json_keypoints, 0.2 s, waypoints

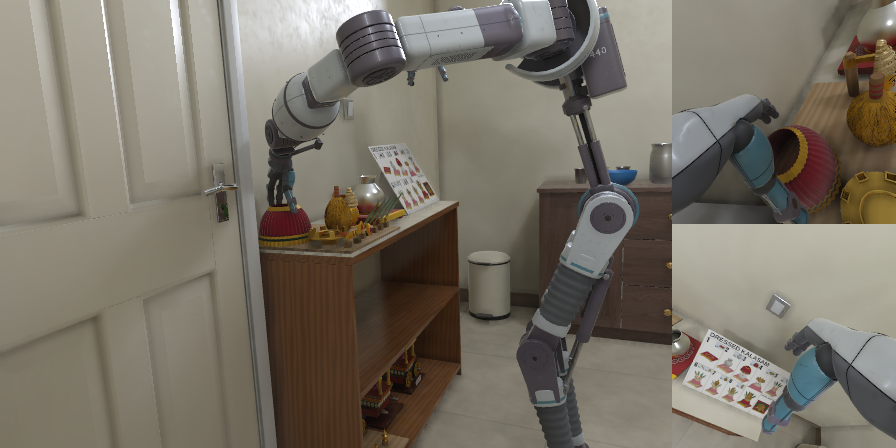R 549 -487 1335, 0 0 -100, 100 0 0, 119, tips 21 -14 152, 30 130 154, 6 130 155. L 740 306 928, 1 -1 -100, -78 62 -2, 119, tips 22 32 141, 30 -148 142, 6 -148 143. Base. Camera -133 1552 1119, 48 -86 -16, -87 -48 -6
{"right": {"points": [548.4, -487.2, 1454.9, 479.1, -487.4, 1334.7, 618.1, -487.2, 1335.0], "thumb": [21.3, -13.6, 151.9], "index": [29.9, 129.6, 153.6], "middle": [5.8, 130.3, 154.5]}, "left": {"points": [738.0, 307.3, 1048.1, 685.3, 349.1, 926.9, 793.9, 262.4, 929.4], "thumb": [21.6, 32.1, 141.4], "index": [29.9, -147.8, 141.5], "middle": [5.9, -148.5, 142.8]}, "base": [0.0, 0.0, 0.000]}

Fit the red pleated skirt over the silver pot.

{"right": {"points": [548.5, -486.9, 1455.0, 479.3, -487.0, 1334.9, 618.3, -486.9, 1335.2], "thumb": [21.2, -13.5, 151.9], "index": [30.0, 129.5, 153.6], "middle": [5.7, 130.2, 154.5]}, "left": {"points": [738.6, 306.8, 1028.1, 686.4, 348.9, 906.7, 794.8, 262.0, 909.5], "thumb": [21.7, 32.3, 141.3], "index": [29.9, -148.3, 141.5], "middle": [6.0, -148.7, 142.9]}, "base": [-0.1, 0.0, 0.000]}
